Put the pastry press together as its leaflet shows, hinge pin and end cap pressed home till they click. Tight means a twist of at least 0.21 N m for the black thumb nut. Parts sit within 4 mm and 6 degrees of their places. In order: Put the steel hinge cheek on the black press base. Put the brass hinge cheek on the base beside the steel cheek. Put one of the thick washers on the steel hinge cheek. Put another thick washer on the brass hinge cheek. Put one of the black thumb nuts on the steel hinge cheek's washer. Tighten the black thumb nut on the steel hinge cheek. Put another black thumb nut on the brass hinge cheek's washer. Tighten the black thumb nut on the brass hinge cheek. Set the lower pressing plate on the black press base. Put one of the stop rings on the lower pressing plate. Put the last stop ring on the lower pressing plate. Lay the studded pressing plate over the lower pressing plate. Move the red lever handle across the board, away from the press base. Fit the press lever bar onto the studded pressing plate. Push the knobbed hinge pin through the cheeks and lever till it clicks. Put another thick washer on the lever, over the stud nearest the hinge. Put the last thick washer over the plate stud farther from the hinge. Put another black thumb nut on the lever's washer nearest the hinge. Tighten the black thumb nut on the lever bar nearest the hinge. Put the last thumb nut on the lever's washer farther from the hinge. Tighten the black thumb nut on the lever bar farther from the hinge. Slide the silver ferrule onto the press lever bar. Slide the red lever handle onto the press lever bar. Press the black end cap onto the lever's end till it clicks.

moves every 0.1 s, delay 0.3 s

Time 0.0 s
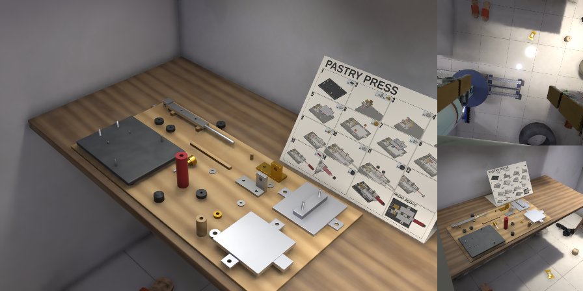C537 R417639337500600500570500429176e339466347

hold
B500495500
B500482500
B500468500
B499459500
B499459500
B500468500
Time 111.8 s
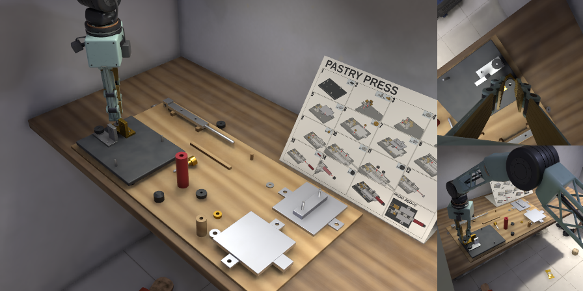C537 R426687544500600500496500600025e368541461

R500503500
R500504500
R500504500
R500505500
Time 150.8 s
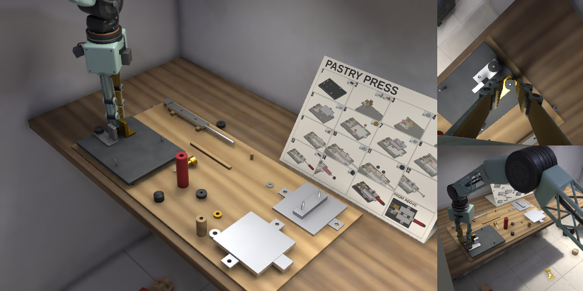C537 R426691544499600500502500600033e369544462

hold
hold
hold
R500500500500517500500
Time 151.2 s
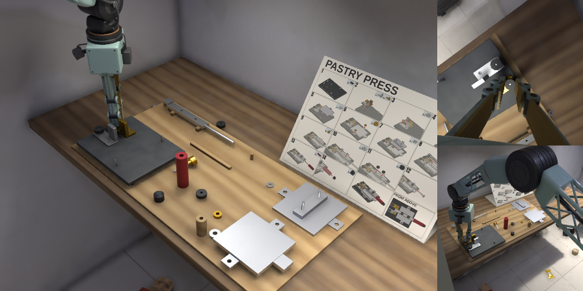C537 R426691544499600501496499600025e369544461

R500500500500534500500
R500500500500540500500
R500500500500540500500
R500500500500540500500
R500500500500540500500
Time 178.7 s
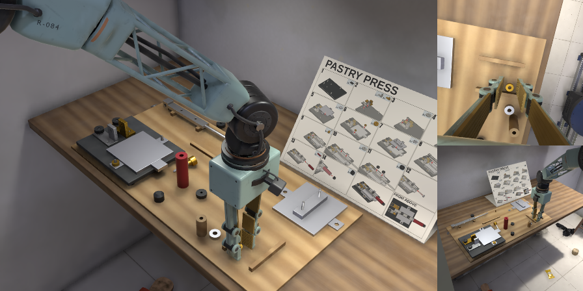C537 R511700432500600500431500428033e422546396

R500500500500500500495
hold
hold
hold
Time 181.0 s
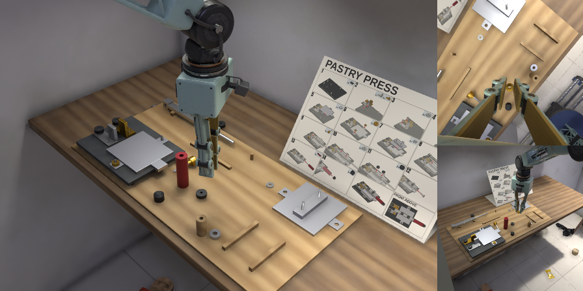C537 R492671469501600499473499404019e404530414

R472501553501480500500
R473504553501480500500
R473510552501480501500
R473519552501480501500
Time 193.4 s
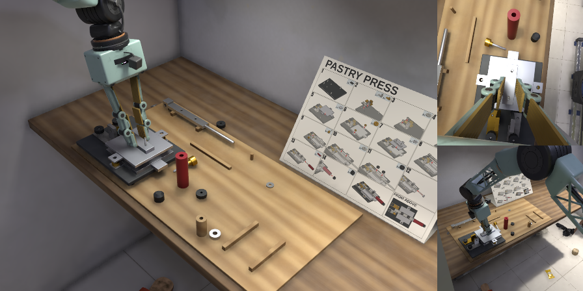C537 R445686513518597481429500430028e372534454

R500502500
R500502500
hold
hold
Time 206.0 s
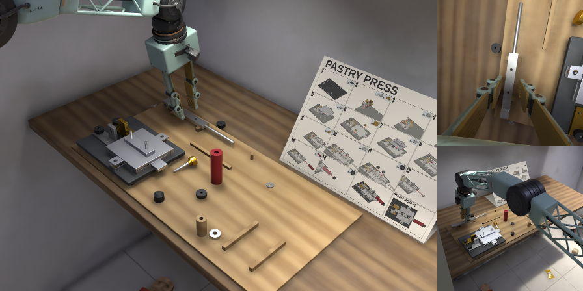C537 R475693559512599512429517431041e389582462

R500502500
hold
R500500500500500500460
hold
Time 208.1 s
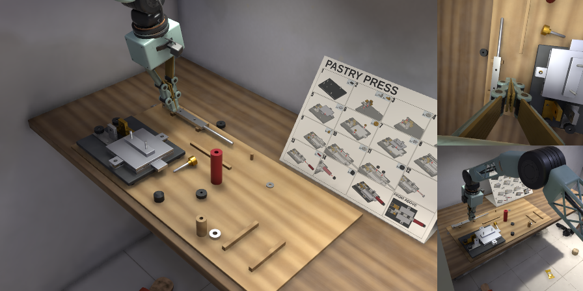C537 R466681544514598514430520432000e383548453

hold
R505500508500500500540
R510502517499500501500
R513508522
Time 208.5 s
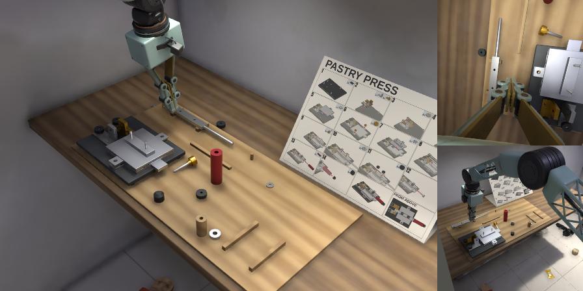C537 R466681544513598512430518431000e383549453

R514514523499500501500
R514515523499500500500
R512517518500500500500
R507519511
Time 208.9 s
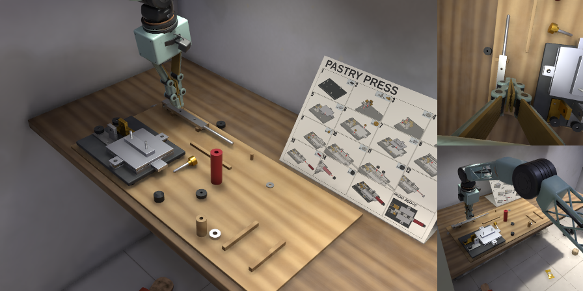C537 R470683551511599511429515431000e386560457

R505512505501500499500
R502506503
R501501501
hold
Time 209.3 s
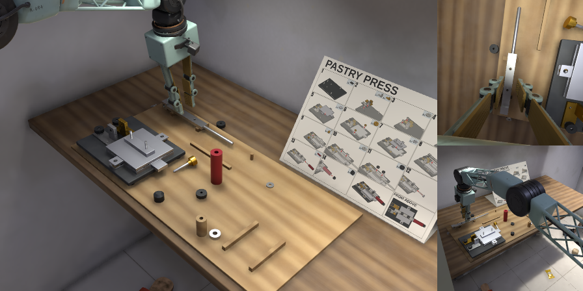C537 R473688557510599509429513431032e389582462

hold
hold
R500502500
R501506500
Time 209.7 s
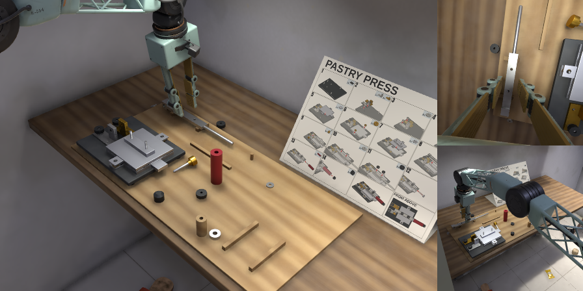C537 R474690558510599509429514431040e389584462

R501511501
R502514502
R501513502
R501509501
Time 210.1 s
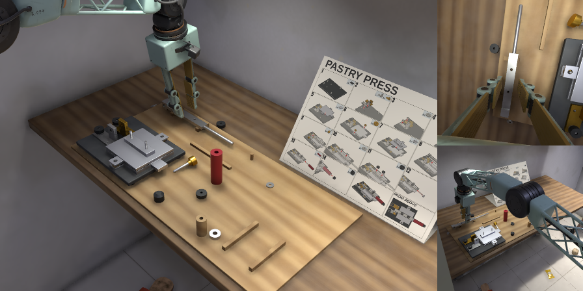C537 R474691558510599510429514431040e389584462

hold
hold
hold
R500500500500500500460
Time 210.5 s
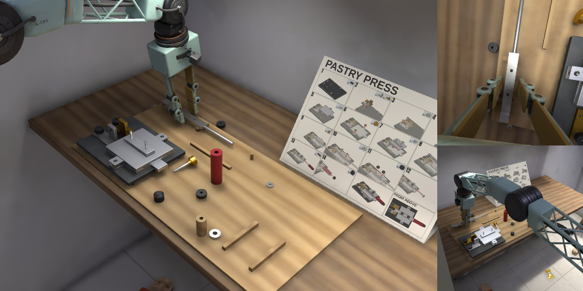C537 R474696558510599509429514431040e390590463

hold
hold
hold
hold
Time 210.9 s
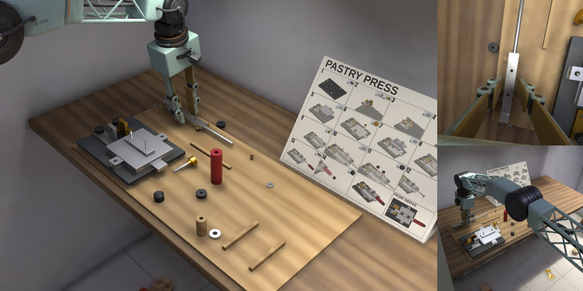C537 R475696558510599510429514431038e390589463

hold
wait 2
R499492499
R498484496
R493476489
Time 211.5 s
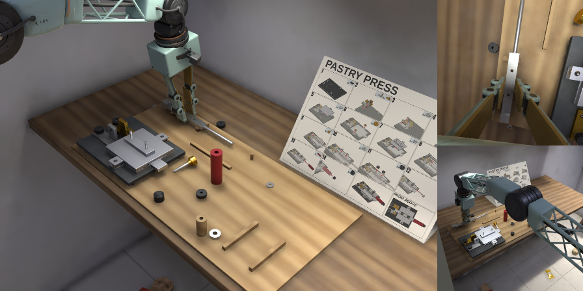C537 R475696558511599510429514431024e390589463

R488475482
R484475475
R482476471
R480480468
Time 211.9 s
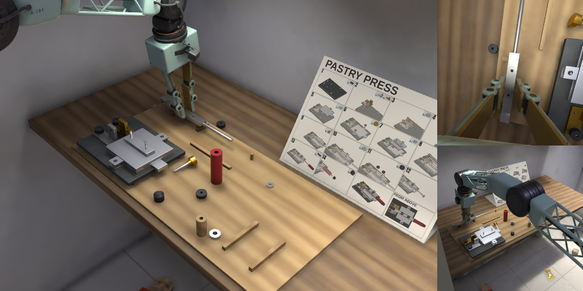C537 R473691556511599510429514431024e389580461

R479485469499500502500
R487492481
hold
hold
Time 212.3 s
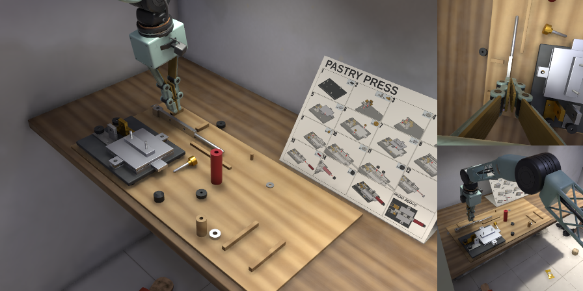C537 R466682544512599511429516431000e384551454

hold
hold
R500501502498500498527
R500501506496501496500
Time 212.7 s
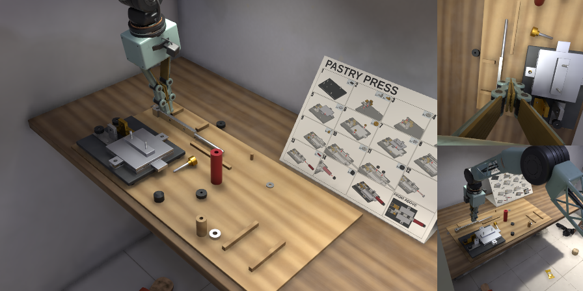C537 R463680539511599511429515431000e383545451

R501501513492502493500
R503501518488502491500
R502503522485502489500
R503504522484502487500
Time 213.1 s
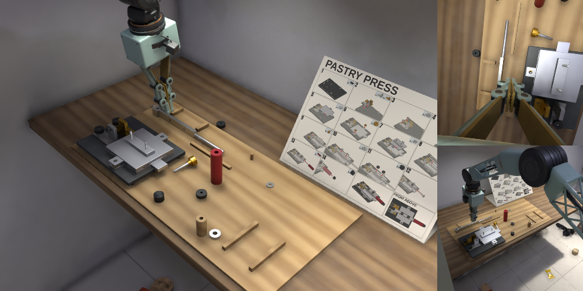C537 R463680540512599509429515431000e382546453

R503512519486502487500
R502521515489502489500
R502523509493501492500
R501520505496501495500
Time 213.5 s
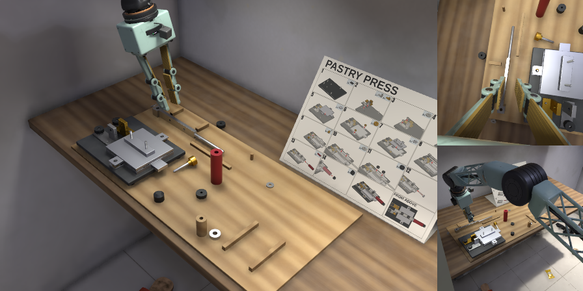C537 R464680549525596489429511430027e376565467

R500511502
hold
hold
R500499500
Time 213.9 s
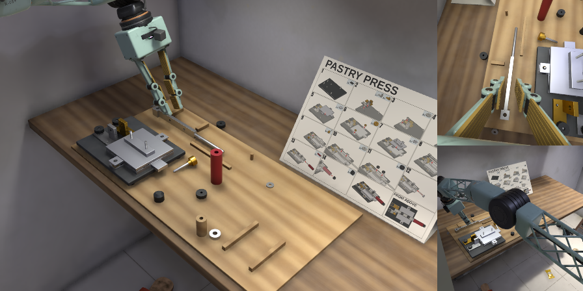C537 R464688553534591478428510431027e372587475

hold
hold
R501502500
R502504499
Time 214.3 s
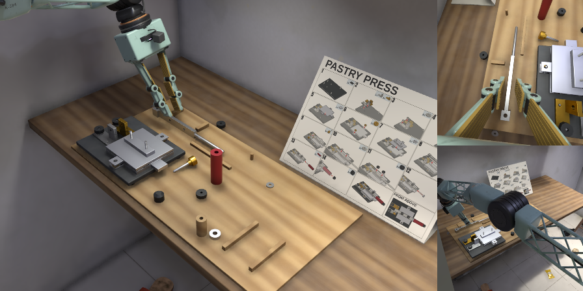C537 R464689554535591477428510431027e372587476

R503508498
R504511497
R505514497
R506515496
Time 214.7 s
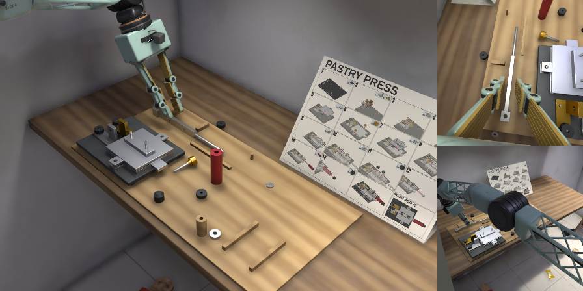C537 R465690553535591477428510431027e372588476

R505512497500499500500
R503508498
R502503499
hold
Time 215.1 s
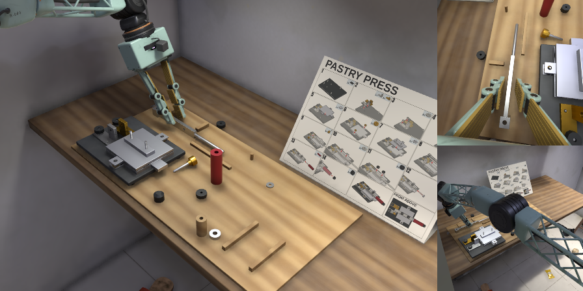C537 R467696552535591477428510431027e374591475

hold
R500500500500500500473
hold
hold
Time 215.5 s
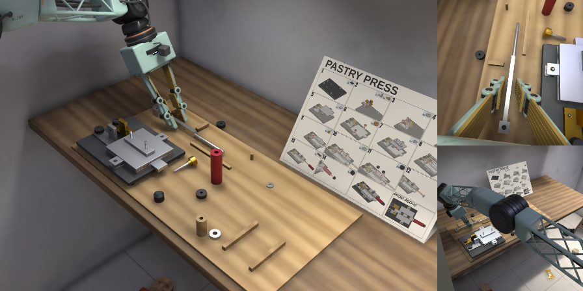C537 R468698551535591478429510430027e374592475

hold
hold
hold
hold
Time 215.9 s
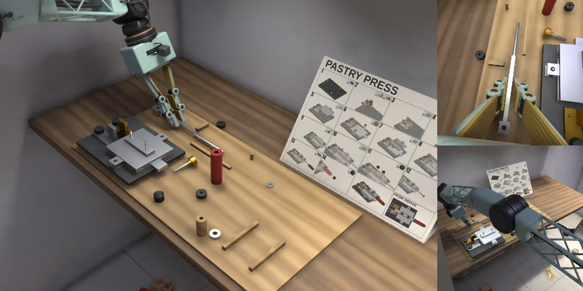C537 R468698551535591477429510430010e374593475

hold
R500491499
R502482495
R506475485498500501500
R511473474497500503500
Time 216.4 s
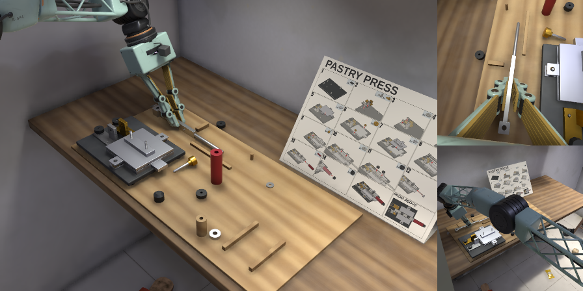C537 R468698551535591477429510430009e374593475

R516468461496501505500
R519461452495501505500
R522462447494500506500
R522467446493500506500
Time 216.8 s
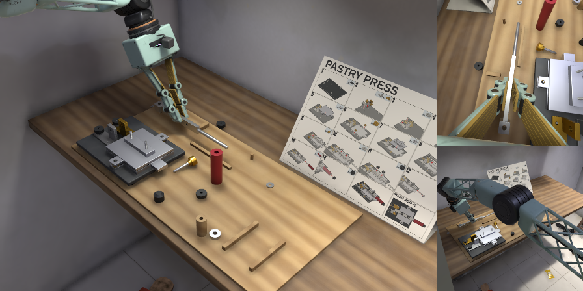C537 R471688543534591475429507430009e376583472

R523477446493501506500
R523485446493501506500
R523494446492501506500
R522497447493501505500
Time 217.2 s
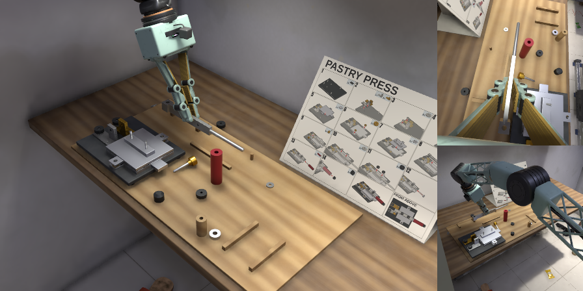C537 R481673520527591469430496429009e384566461

R523499447493500505500
R522498447493500505500
R522499447494500505500
R522499446494500505500
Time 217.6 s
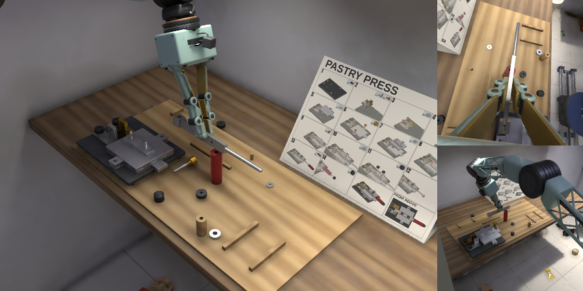C537 R491671497519590460430484430009e393563451

R523501447494501506500
R523504448494501506500
R523513446493500505500
R522521446493500505500
